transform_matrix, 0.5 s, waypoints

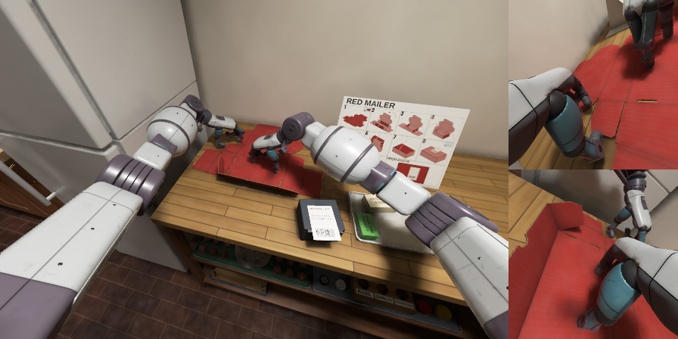R 806 -58 22, 2 0 -100, 59 81 1, 61, tips 20 -1 153, 20 108 154, 9 54 92. L 971 88 16, 7 -15 -99, -34 93 -17, 35, tips 21 -19 140, 23 -96 141, 8 -54 93. Base. Head -2 44. Camera 191 -1 593, 71 -2 -70, -3 -100 0
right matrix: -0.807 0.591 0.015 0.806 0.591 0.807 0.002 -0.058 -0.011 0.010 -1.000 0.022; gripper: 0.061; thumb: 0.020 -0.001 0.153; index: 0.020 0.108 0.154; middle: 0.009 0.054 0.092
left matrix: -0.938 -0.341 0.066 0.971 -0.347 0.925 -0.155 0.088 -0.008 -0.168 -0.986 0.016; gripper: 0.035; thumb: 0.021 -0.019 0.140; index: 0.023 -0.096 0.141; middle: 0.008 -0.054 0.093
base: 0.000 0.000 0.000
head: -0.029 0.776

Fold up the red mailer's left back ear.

right matrix: -0.809 0.588 0.007 0.804 0.588 0.809 0.000 -0.059 -0.006 0.004 -1.000 0.002; gripper: 0.046; thumb: 0.021 0.005 0.153; index: 0.022 0.110 0.155; middle: 0.009 0.054 0.091
left matrix: -0.935 -0.349 0.066 0.970 -0.355 0.917 -0.180 0.079 0.002 -0.192 -0.981 0.021; gripper: 0.020; thumb: 0.032 -0.025 0.138
